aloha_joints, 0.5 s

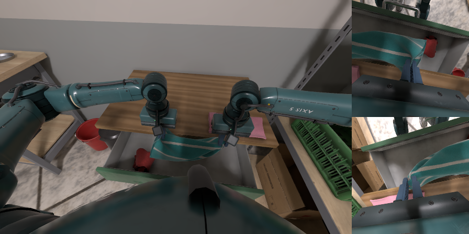R joints 85 38 -95 115 -96 86 -102, 386 -119 882, -1 -1 -100, 0 100 -1, 11. L joints 74 36 -81 115 79 -95 78, 383 107 885, -2 0 -100, -1 100 0, 3. Torso joints 366. Base. Camera 108 12 1293, 67 10 -73, 15 -99 0
[1.296, 0.631, -1.420, 2.011, 1.382, -1.651, 1.362, 0.03, 1.491, 0.664, -1.650, 2.014, -1.674, 1.495, -1.788, 0.10, 0.366, 0.000, 0.000, 0.000]

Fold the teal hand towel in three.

[1.426, 0.775, -1.295, 2.046, 1.512, -1.761, 1.250, 0.00, 1.638, 0.489, -1.551, 1.907, -1.542, 1.600, -1.735, 0.00, 0.367, 0.000, 0.000, 0.000]
